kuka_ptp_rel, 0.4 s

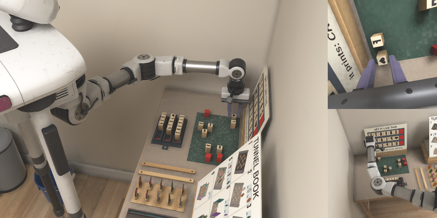R joints -17 85 84 68 97 89 -90, 858 -203 45, 5 -6 -100, -62 78 -8, 29. Torso joints 621. Base. Camera -41 -838 966, 48 59 -65, 78 -63 0

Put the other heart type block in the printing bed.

PTP_REL {A1 0.04, A2 -0.78, A3 0.57, A4 -0.25, A5 0.51, A6 -0.82, A7 0.15}
GRIP(12.0)
